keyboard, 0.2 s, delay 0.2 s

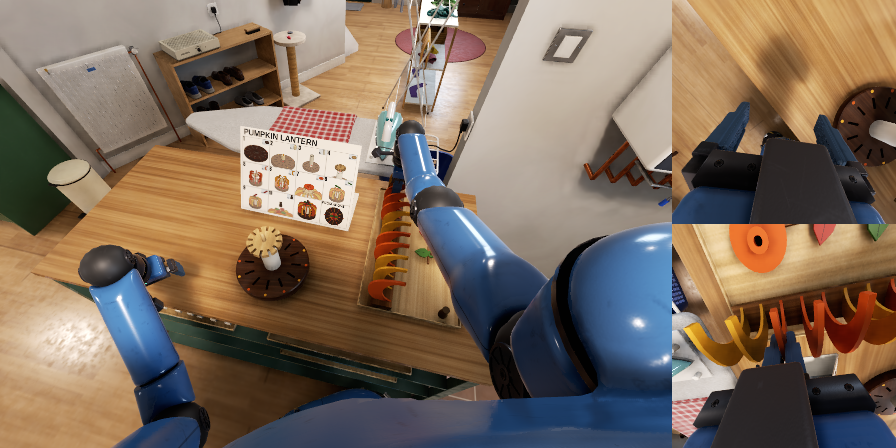R 208 698 676, 0 100 1, -22 1 -97, 9. L -449 652 316, -18 93 33, 87 0 49, 94. Base. Camera 1682, 0 80 60, 100 0 0

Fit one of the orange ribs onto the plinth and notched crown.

R> r9 s1 x9
